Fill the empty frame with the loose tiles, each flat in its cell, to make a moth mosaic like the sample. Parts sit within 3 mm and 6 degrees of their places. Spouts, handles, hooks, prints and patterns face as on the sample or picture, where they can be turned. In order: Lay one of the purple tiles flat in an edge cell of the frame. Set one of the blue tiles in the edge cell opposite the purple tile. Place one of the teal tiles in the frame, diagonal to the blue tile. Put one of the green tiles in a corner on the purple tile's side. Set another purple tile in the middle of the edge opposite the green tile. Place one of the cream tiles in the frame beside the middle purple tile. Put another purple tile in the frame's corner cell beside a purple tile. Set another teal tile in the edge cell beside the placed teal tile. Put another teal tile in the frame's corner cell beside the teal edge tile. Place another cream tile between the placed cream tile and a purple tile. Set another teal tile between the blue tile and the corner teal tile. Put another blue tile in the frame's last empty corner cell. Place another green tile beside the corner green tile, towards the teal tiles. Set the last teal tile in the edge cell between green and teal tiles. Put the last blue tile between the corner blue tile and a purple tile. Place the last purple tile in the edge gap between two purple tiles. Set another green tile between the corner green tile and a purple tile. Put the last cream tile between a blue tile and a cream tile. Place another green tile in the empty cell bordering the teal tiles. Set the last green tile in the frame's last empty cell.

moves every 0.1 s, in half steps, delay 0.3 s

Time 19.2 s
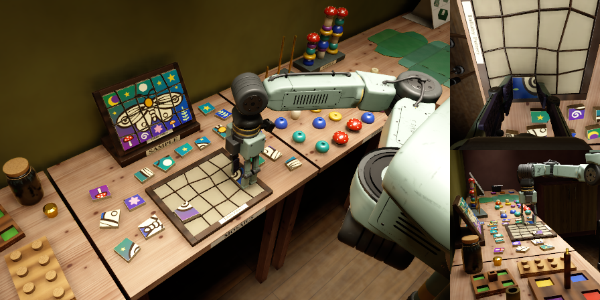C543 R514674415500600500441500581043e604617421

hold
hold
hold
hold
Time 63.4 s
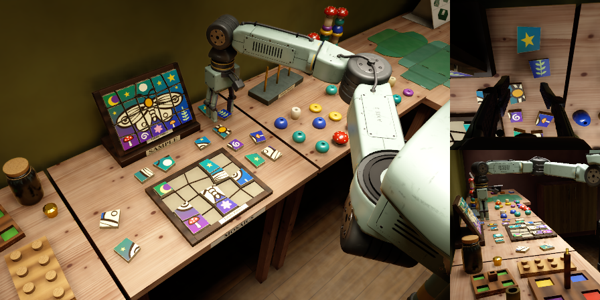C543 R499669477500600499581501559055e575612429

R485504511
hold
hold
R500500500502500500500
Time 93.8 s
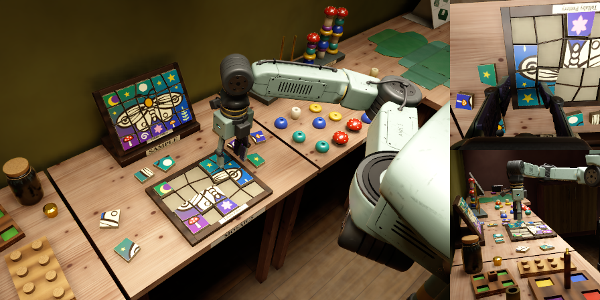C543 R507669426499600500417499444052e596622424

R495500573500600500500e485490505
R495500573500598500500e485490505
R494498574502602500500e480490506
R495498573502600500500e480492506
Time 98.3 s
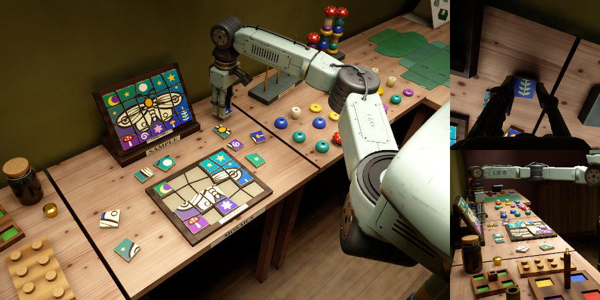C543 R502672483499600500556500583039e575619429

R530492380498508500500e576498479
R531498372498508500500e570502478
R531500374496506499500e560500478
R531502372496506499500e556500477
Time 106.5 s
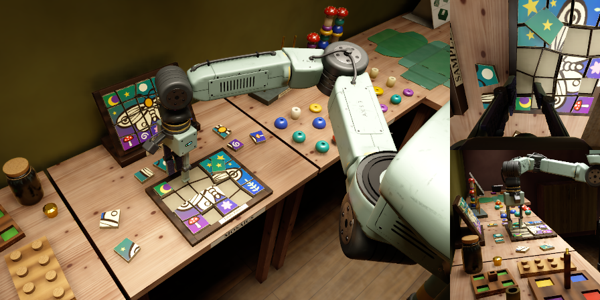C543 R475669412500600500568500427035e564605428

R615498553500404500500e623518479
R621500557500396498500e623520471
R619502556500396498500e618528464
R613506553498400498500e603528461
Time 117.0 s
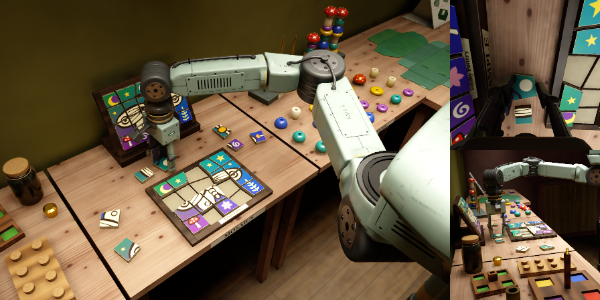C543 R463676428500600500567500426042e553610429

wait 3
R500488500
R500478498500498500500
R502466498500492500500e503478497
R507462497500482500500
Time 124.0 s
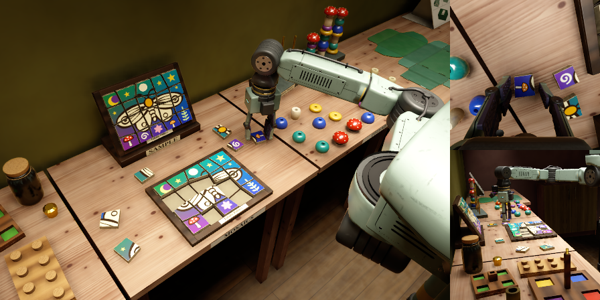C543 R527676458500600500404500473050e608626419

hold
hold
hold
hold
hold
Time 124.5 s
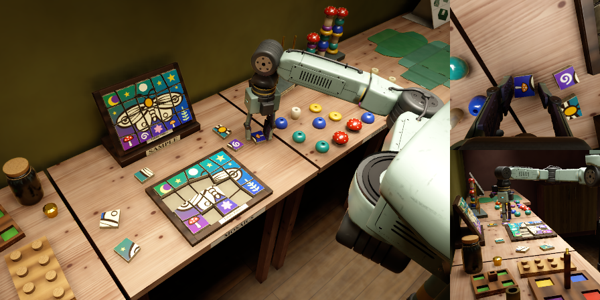C543 R527676458500600501404500473044e608626419

R500500500500500500493
R500500500500500500504
hold
hold
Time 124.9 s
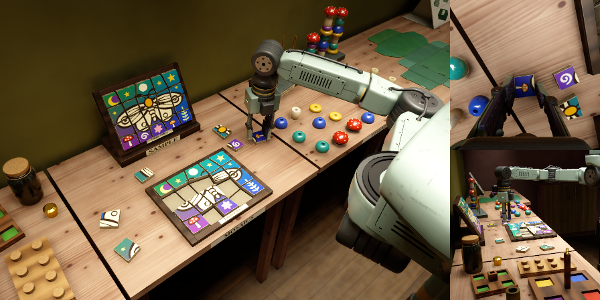C543 R527676458500600500404500473037e608626419

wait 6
R500488500
R500478498
R498466491500504500500
R494462480500512500500
R488464452500528500500
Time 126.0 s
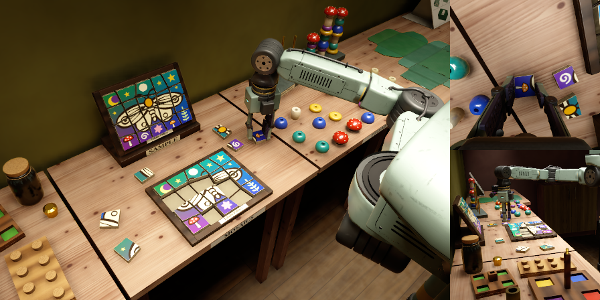C543 R527674458500600501404500473037e608625419

R482472422500544500500e507478495
R476482401498556500500e505480497
R475490388498562500500e502486498
R471498385498564500500e495492503
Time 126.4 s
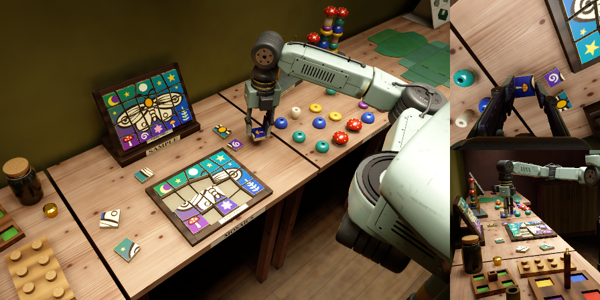C543 R525667449500600501400500491037e609622418

R472502384498566500500e489488506
R472504384498566502500e482486508
R473508388498564502500e477486511
R473510396500560502500e466486515
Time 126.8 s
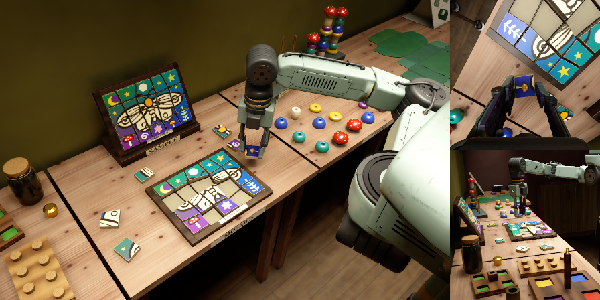C543 R520666429500600501405500530037e609620418

R477514407498554500500e464486517
R484514433498538500500e475488513
R491512463498520502500
R495506485498508502500
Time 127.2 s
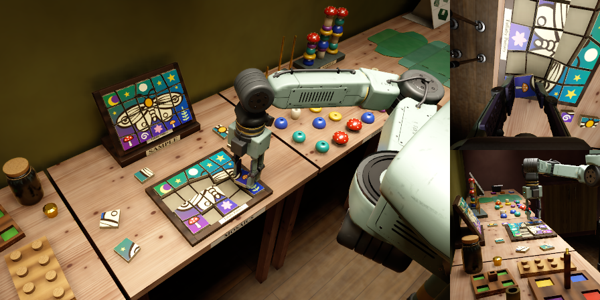C543 R515668406500600501426499568037e604616420

hold
hold
hold
R500508502
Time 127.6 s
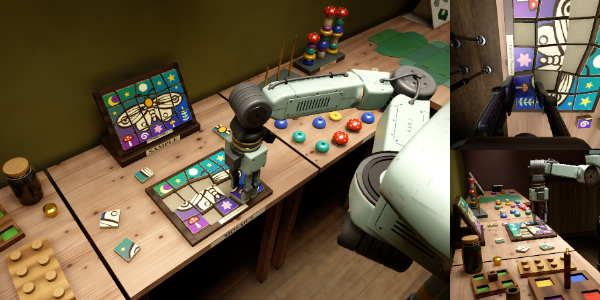C543 R513670399500600500436500577037e600615422

R500516502
R500518500
R500514500
R500510500
R500508500502500500510
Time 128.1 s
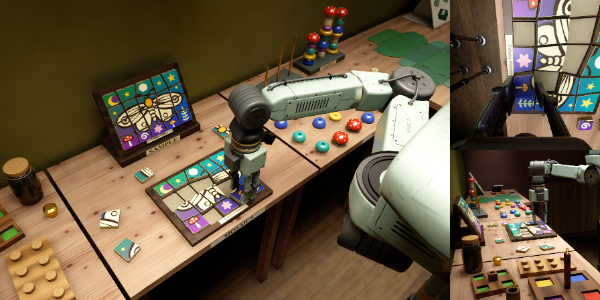C543 R513671399500600500436500577037e600616422

R500504500502500500506
hold
hold
hold
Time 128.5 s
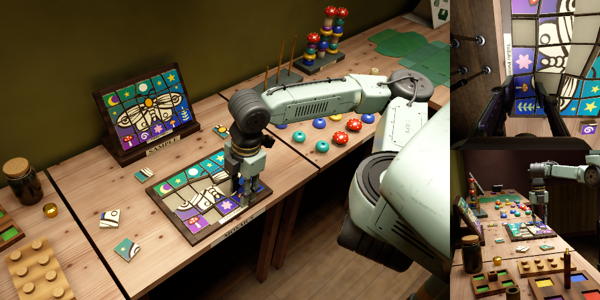C543 R513674399500600501436499577041e600617422

hold
R500490500
R500480502500500500504
R500476508
R499482522
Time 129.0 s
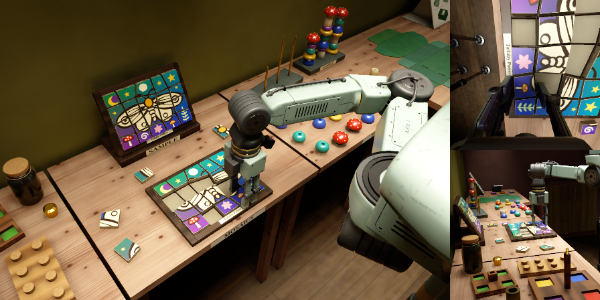C543 R513674399500600501436499577043e600617422

R497488551498498500500
R495492581498496500500
R496496605500496500500e509500496
R496498616502494500500
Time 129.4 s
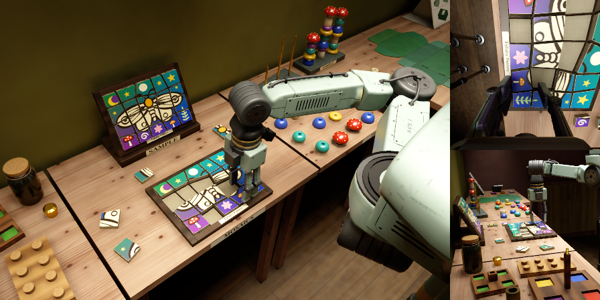C543 R513670402500600501436500577047e601616422

R494500622502494500500
R495504620502494500500
R494508613502496498500e482502508
R495508599502496498500e478500510
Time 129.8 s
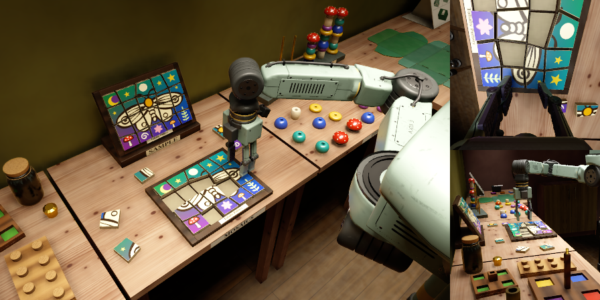C543 R512668424500600500433500575047e602616422

R496508569502496500500e484502507
R498506538e493502503
R499504516
hold
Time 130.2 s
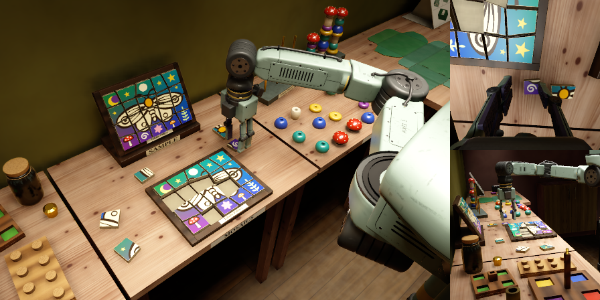C543 R511670445501600499431501573047e598618423

hold
hold
R500510500500498500500
R502522500500496500500
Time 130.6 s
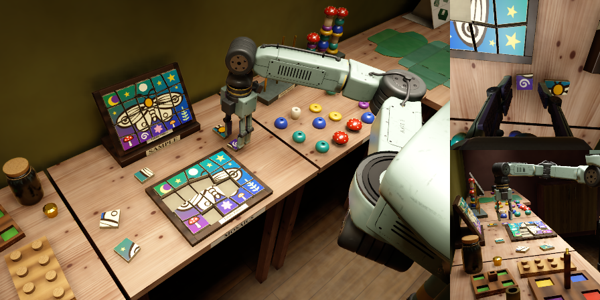C543 R511671449500600500431500572047e597618424

R502526498500496500500
R500520498
R500512500
R500506502
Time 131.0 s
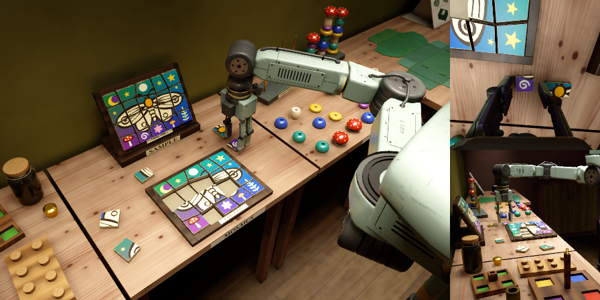C543 R511673449500600500429500571047e597619424

hold
R500502500
R500500500500500500482
R500500500
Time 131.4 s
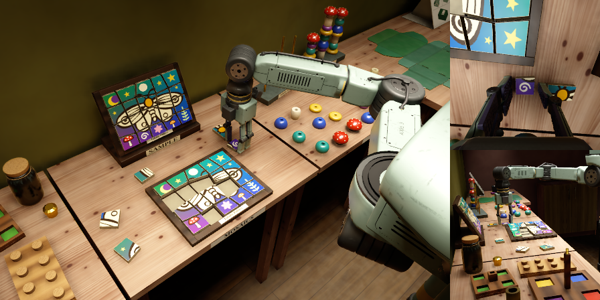C543 R511676449500600500429500570047e598621424

hold
hold
hold
hold
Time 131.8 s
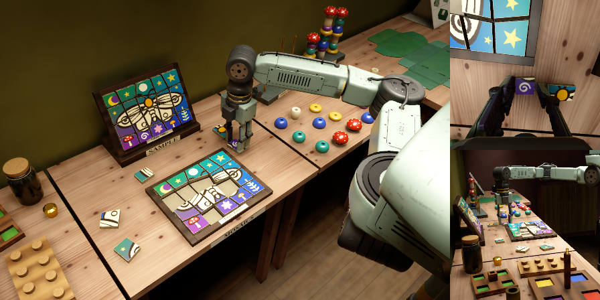C543 R511676449500600500429500570039e598621424

R500500500500500500493
R500500500500500500504
hold
hold
hold
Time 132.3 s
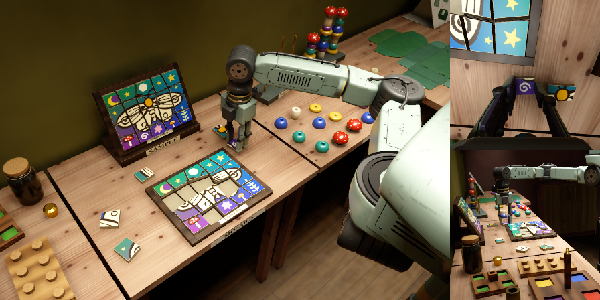C543 R511676449500600500429500570034e598621424

hold
R500490500
R498478498
R498466489500506500500
R495462476500518500500e498476500
R487464446500542500500e496468499
R479472416500564500500
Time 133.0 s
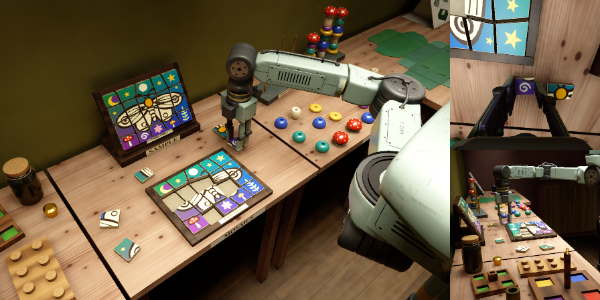C543 R511674449500600500429500570034e598620424

R476484393500580500500
R473490380498588500500e483476504
R470496373498594500500e474468507
R471500375498594500500e463468509
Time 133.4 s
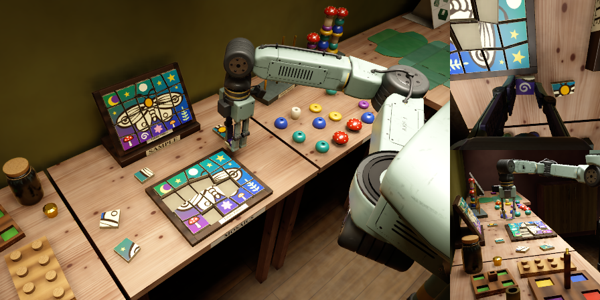C543 R508667438500600501450499587034e597615423

R471504375498594502500e455470509
R471508377498592502500e445466509
R474512384500588502500
R477514399500578502500
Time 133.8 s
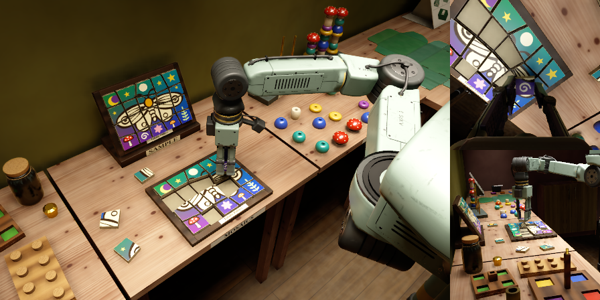C543 R503666413501600501513499599034e592609425

R483514427498556502500
R490512461498530500500
R495506485498514500500
hold
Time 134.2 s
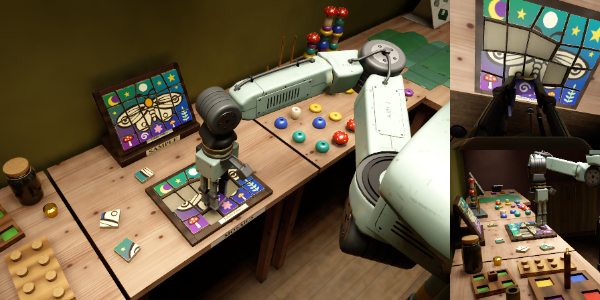C543 R497668390500600502568499574034e579602426

hold
hold
R500506502
R500512502500502500500
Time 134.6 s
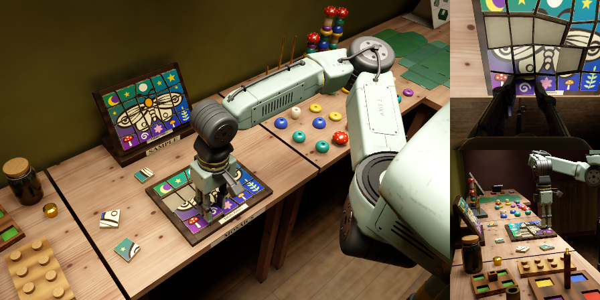C543 R496669384500600500577499563034e575601427

R500514500
R500512500
R500508500
R500506500500500500510
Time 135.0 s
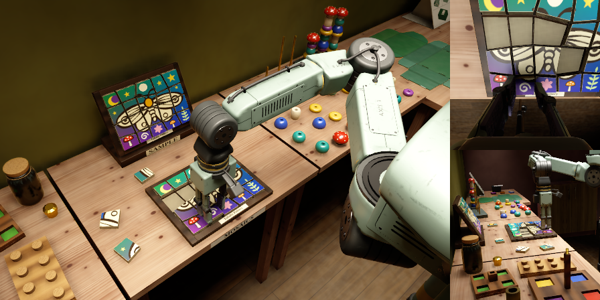C543 R496671385500600500578500563034e575602427

R500502500500500500506
R500502500
hold
hold
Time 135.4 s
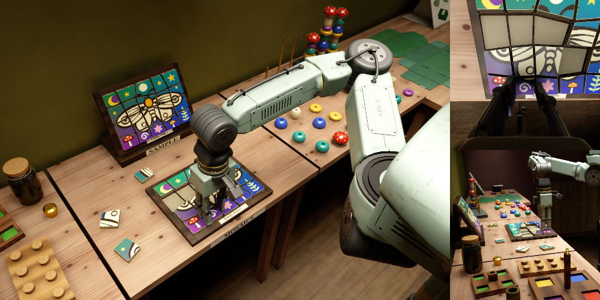C543 R496672385500600500578500562036e575603427

hold
R498492500
R498482498500500500512
R493482496500498500500
R480490490500496500500
R450494477500492500500e436488503
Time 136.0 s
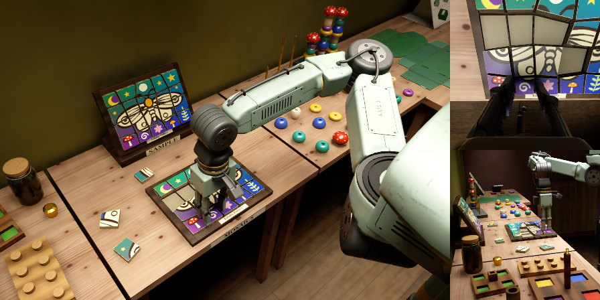C543 R496672385500600500578500562040e575603427

R422496463500490500500e400488501
R404498453500486500500e377494494
R394502449500484500500e372500487
R390502448500484502500e372504477
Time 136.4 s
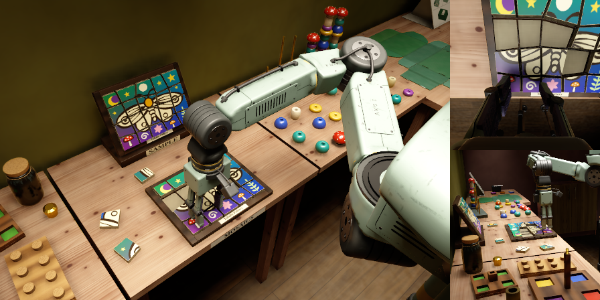C543 R491669382500600500576500565052e569601427

R390504448500484502500e378508470
R396508449500486502500e387512464
R407510456500488502500e404514463
R435508468502490502500
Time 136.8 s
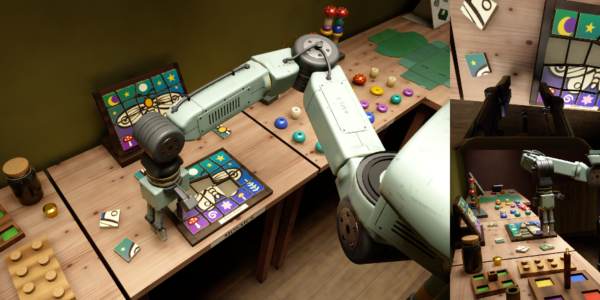C543 R467669371501600500568499573052e536601423

R465506482
R487504495500498502500
hold
hold
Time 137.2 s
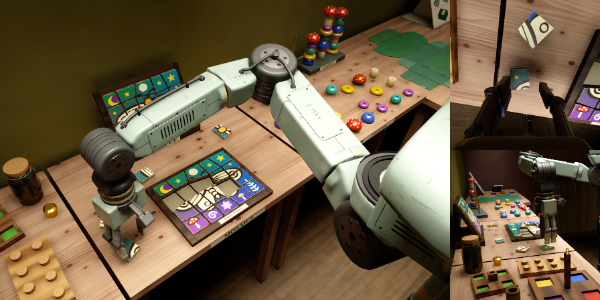C543 R452670363501600500562499578052e523603418

hold
R502516498
R502530498
R502530500
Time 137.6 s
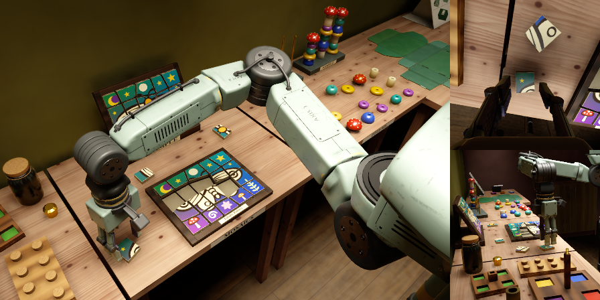C543 R450671363500600500562500579052e521603417

R500518500
R500508500
hold
hold
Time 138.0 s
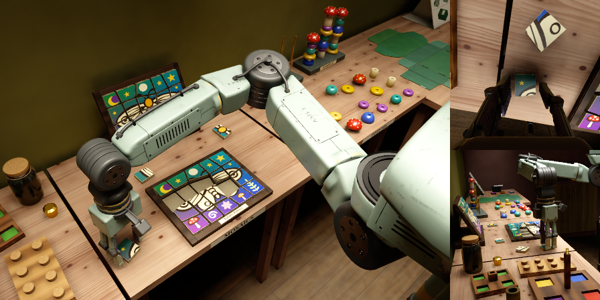C543 R450675362500600500562500579052e521606418

R500500500500500500483
hold
hold
hold
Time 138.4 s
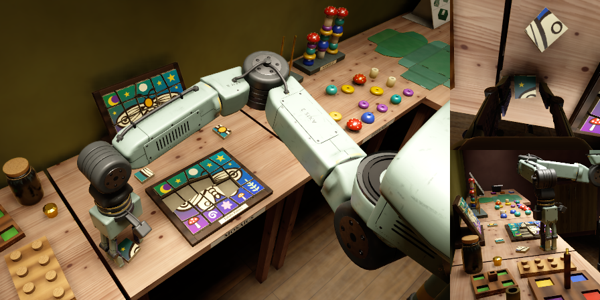C543 R450676362500600500562500579052e521606418

hold
hold
R500498500500500500493
R500498500500500500504
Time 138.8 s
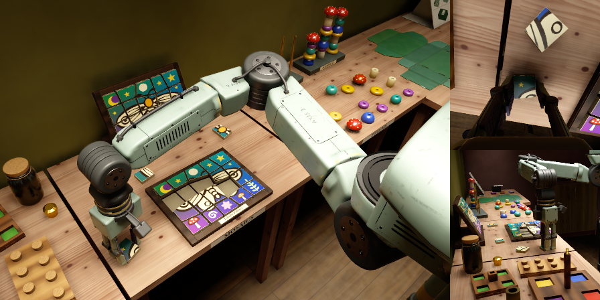C543 R450677362500600500562500579039e521606418

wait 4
R500490500
R502478502
R505466507e510478500
R512462519500504500500e522474505
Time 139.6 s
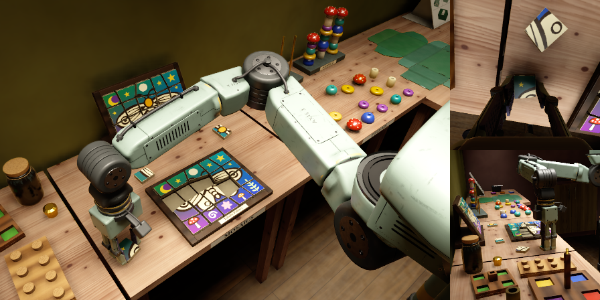C543 R450676362500600500562500579039e521606418

R531464546500508500500e551478519
R550474574500514500500e579486531
R562488593500518500500e597492535
R567498598500520498500e604498532
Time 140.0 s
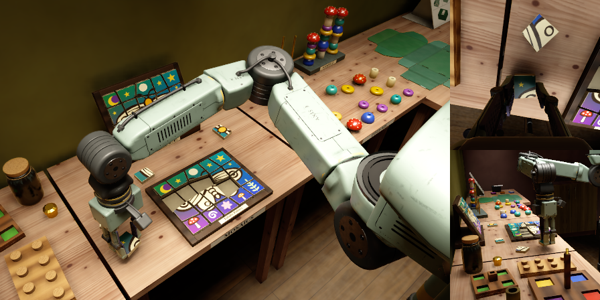C543 R451670364500600500562500578039e523603418

R567508598500520498500e601502526
R559512586500516498500
R540512560500512500500
R523512534
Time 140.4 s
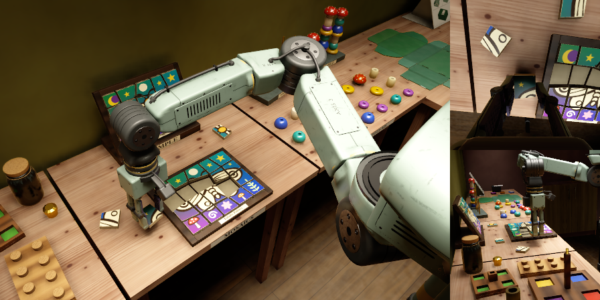C543 R465667384500600500572500569039e547601426

R510506512
R501502504
R500500500500502498500
hold
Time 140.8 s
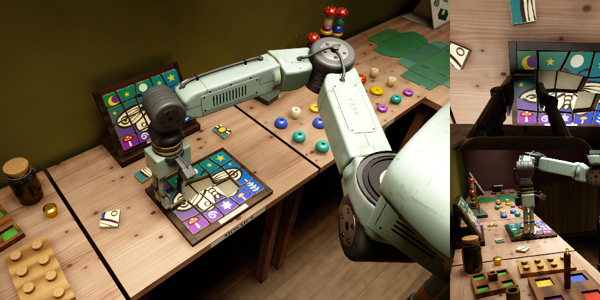C543 R472669394500600500577500564039e556603428

R500500500500500500500
hold
hold
R500508500
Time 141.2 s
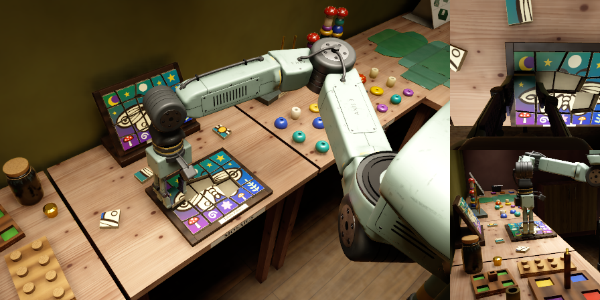C543 R472670395501600500577500563039e556603428

R500516500
R500518498
R500514498
R500510500
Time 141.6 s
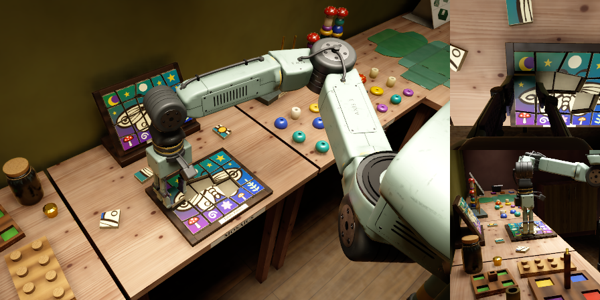C543 R472670395500600500577500564039e556603428

R500508500500500500510
R500504500500500500506
hold
hold
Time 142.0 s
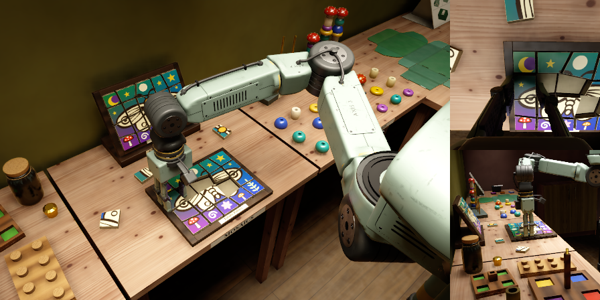C543 R472674395500600500577500564039e556605428

hold
hold
R500490500
R498480500500502500509
R490478498500504500500e493484496
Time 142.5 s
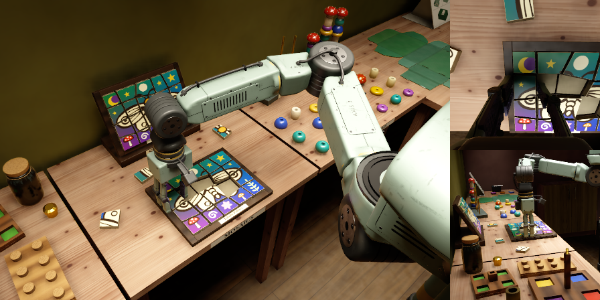C543 R472674395500600500577500564045e556605428

R479482493500510500500e477482493
R449488481500524500500e445482488
R420492471500538500500
R396496461502548500500
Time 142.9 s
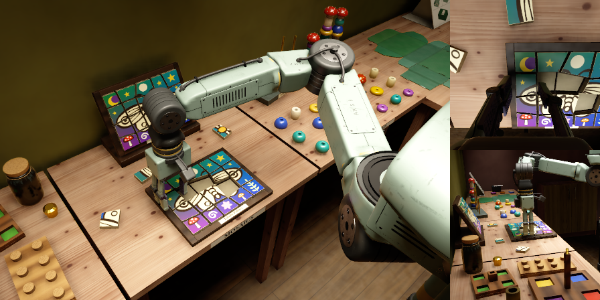C543 R470670394500600500579500561054e554603427

R390502460502554500500
R390506460500554502500e392502461
R405510465500546502500e410502460
R433508478502532502500
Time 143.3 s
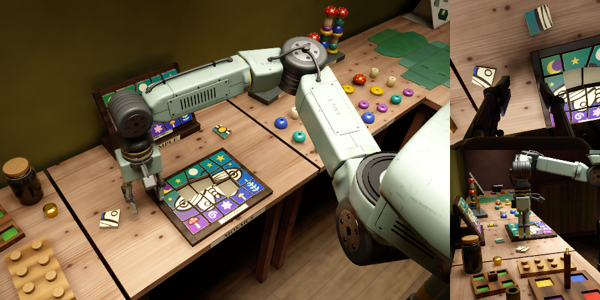C543 R454669388501600500593499538054e540601424

R462508488502518502500
R484504497
R496502499500502502500
hold
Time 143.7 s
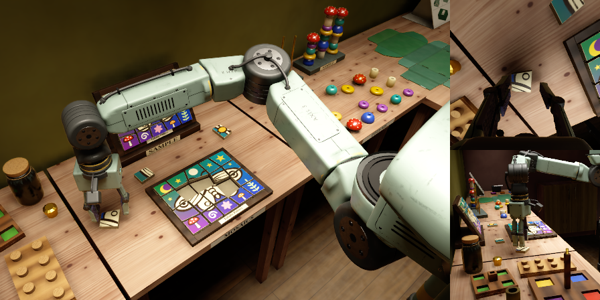C543 R437671382501600500599499510054e521602416

R500500500500500500500
R500500500
R500502500
R502510500
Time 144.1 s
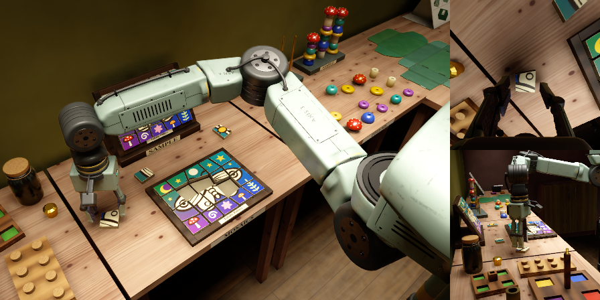C543 R436671382500600500600500508054e520602416

R502520500
R502522500
R500520500
R500512500
